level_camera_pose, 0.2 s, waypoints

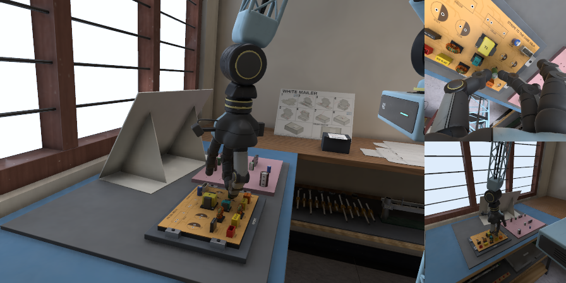R 59 254 632, -1 100 7, -25 -7 97, 10, tips 0 -19 175, 30 94 176, 0 15 177, -30 98 175. Base. Camera 330, 1 23 97, 100 -6 0
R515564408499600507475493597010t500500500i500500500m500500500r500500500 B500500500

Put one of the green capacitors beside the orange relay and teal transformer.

R515564408499600507475493597000t500508497m500487495
